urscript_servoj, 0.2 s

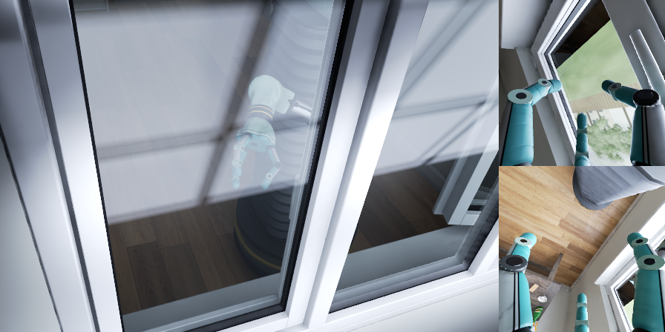R joints 116 10 -82 99 -103 121 142, 383 27 1290, 0 0 -100, 0 100 0, 142, tips 0 -82 147, 71 41 147, -71 41 147. L joints 15 35 -7 109 16 -110 13, 514 539 1017, 47 75 -46, -87 49 -9, 70, tips 0 43 146, 37 -21 146, -37 -21 146. Torso joints 486. Camera 858 1280 1722, -33 -70 -63, -93 36 8
servoj([2.0331, 0.1705, -1.4295, 1.7275, -1.8030, 2.1033, 2.4747]) # right
rq_move(0) # right
set_thumb([0.000, -0.082, 0.147]) # right
set_index([0.071, 0.041, 0.147]) # right
set_middle([-0.071, 0.041, 0.147]) # right
servoj([0.2581, 0.6152, -0.1303, 1.9068, 0.2809, -1.9251, 0.2229]) # left
rq_move(130) # left
set_thumb([0.000, 0.043, 0.146]) # left
set_index([0.037, -0.021, 0.146]) # left
set_middle([-0.037, -0.021, 0.146]) # left
set_torso([0.486])

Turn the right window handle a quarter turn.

servoj([2.0333, 0.1690, -1.4289, 1.7273, -1.8027, 2.1033, 2.4760]) # right
servoj([0.3112, 0.4606, -0.1243, 1.8191, 0.0940, -2.1420, 0.3256]) # left
set_index([0.038, -0.022, 0.146]) # left
set_middle([-0.037, -0.022, 0.146]) # left
